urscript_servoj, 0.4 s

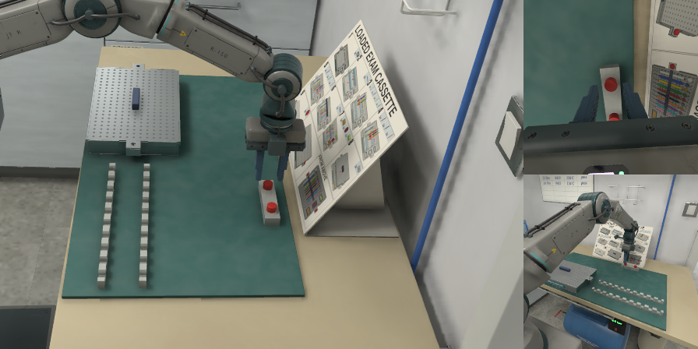R joints 6 60 -6 54 6 67 -100, 735 -96 65, 0 1 -100, 100 -2 -1, 34. Torso joints 579. Base. Camera 492 -1229 949, 16 78 -61, 99 -12 10
servoj([0.0976, 1.0392, -0.1053, 0.9349, 0.1046, 1.1779, -1.7429])
rq_move(177)
set_torso([0.579])
set_base([0.000, 0.000, 0.0000])

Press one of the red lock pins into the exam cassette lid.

servoj([0.0808, 1.0686, -0.1431, 0.9416, 0.1438, 1.1460, -1.7615])
set_base([0.000, 0.000, -0.0003])
